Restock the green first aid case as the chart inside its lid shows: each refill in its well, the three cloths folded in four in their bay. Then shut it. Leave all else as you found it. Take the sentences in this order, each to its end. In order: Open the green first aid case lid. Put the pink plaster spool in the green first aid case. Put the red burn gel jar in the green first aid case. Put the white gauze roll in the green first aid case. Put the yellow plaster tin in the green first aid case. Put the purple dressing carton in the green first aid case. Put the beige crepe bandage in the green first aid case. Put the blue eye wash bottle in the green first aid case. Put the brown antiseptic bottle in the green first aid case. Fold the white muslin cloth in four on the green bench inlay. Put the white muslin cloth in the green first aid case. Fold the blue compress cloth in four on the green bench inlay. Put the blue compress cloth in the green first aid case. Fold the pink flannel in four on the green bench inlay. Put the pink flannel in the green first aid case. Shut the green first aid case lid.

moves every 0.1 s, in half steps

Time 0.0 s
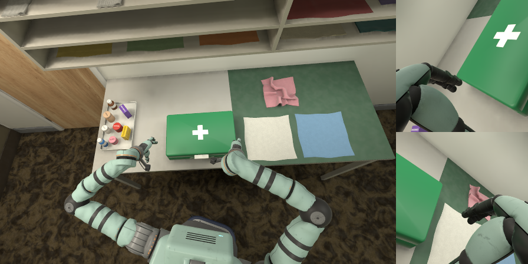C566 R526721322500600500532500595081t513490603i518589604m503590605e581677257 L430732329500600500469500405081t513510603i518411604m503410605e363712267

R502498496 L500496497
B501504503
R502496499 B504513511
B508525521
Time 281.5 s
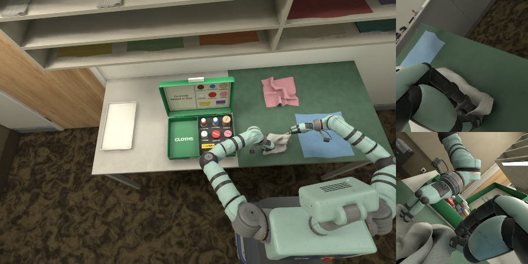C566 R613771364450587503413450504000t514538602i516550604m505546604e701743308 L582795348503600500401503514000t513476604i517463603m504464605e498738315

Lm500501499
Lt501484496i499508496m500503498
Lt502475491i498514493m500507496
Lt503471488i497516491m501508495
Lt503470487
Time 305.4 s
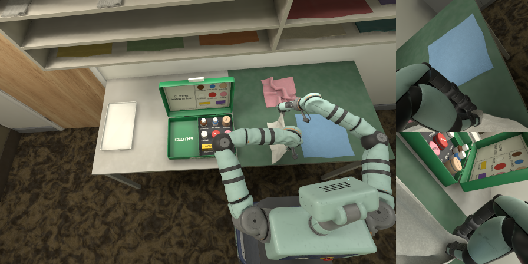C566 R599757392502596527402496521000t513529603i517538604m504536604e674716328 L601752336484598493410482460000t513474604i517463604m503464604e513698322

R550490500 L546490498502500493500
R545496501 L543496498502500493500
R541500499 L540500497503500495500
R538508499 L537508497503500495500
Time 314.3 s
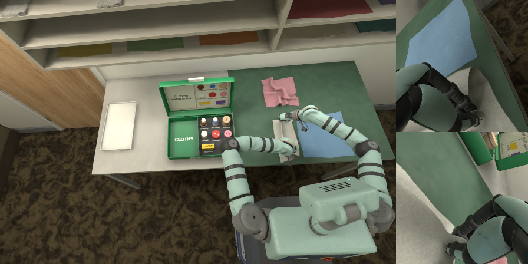C566 R608790393502597526402496521000t513529603i517538604m504536604e678735325 L610789339491599496409490460000t513474604i517463604m503464604e522721326

hold
hold
R498494494500500497500 L498500494502500496500
R497492490498500494500 L495504488503504492500
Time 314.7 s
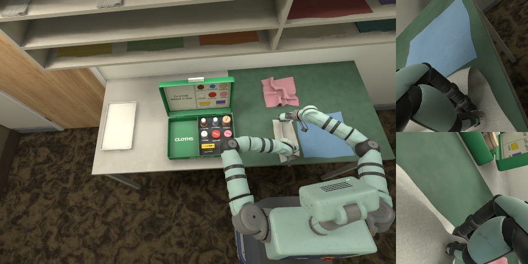C566 R608790392503597526402498521000t513529603i517538604m504536604e677734325 L610790339493600497409492460000t513474604i517463604m503464604e521722326

R494492484498500491500 L493506480505506485500
R490490479498500489500 L490508477507506481500
R492490481498500489500 L492508478507506484500
R495492485498500491500e491484508 L493506482505506488500t503471487i497517490
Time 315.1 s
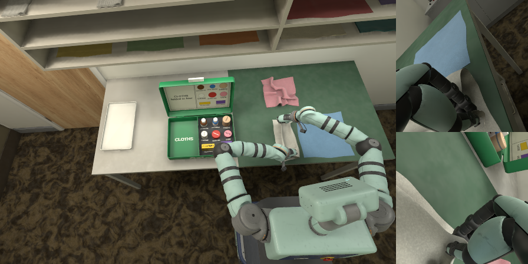C566 R607788389511596524402506521000t513529603i517538604m504536604e677731326 L609792335505600502407505465000t513474604i517463604m503464604e514729324

R498494491t502521492i499488494m500497497e493490504 Lt502475491i498511494m501503497
Rt501510498i500500499m500505500e494498502 L499500496t501485497i500500499m500495500
Rt500501501i501510501m500512501 Lt500494500i500489502m500488501
Rt500499501i501510501m501513501 Lt500496500i500489501m499489501
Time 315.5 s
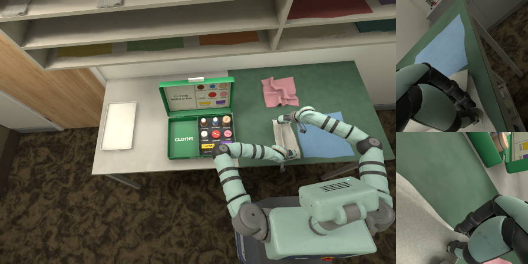C566 R606788388512596524402507521000t513532604i518545605m503544604e677729326 L608792334506600502406507466001t513470605i518456605m504456605e512731323

Ri500509500m501511501 L500496497i499491501m500491501
Ri500504500m500504500 Li500496500m500496501
Ri500501500 Li500499500m500499500
R500496497t500497500i500501500m500501500 Lt500502500i500499500
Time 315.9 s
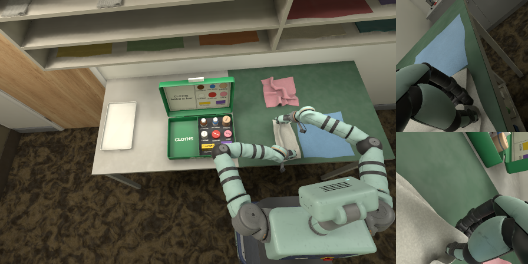C566 R606788388512596524402507521009t513529605i518550605m503551605e677729326 L609792334506600502406507466007t513469605i518451605m503450605e512731323

hold
Rt500497500i500502500m500502500 Lt500503500i500498500m500498500
Rt500497500i500503500m500502500
hold
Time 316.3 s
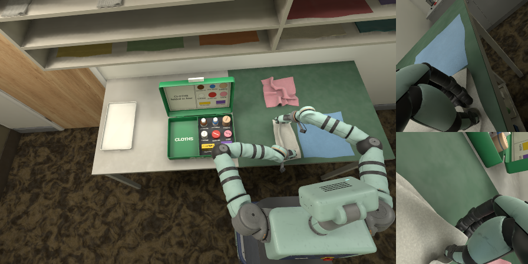C566 R606788388512596524402507521015t513526605i518553605m503553605e677729326 L609792334506600502406507466011t513472605i518449605m503449605e512731323

Lt500501500
Rt500497500i500502500m500503500 Lt500502500i500498500m500498500
Rt500498500i500502500
hold
hold
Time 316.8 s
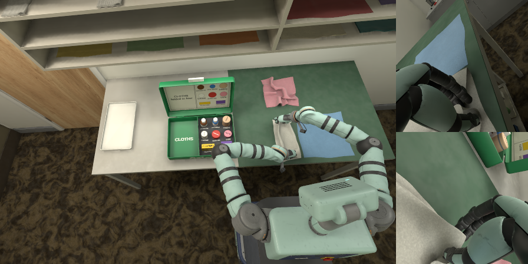C566 R606788388512596524402507521020t512523605i518556605m503556605e677729326 L609792334506600502406507466015t513474605i518447605m503447605e512731323

Rt500497500i500502500m500502500 Lt500502500i500498500m500498500
Ri500502500
Rt500498500 Lm500499500
hold
Rt500498500i500503500m500503500 Lt500502500i500499500m500499500
hold
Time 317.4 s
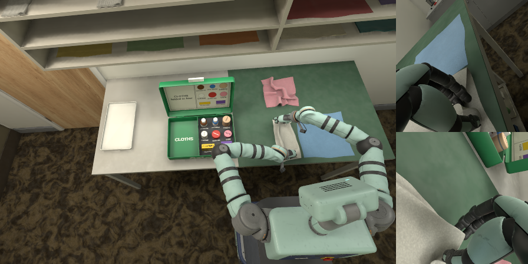C566 R606788388512596524402507521026t512520604i518559605m503559605e677729326 L609792334506600502406507466019t512477605i518445605m503445605e512731323

Rm500502500 Li500499500
Lm500499500
Rt500497500i500502500m500502500 Lt500502500i500498500m500498500
hold
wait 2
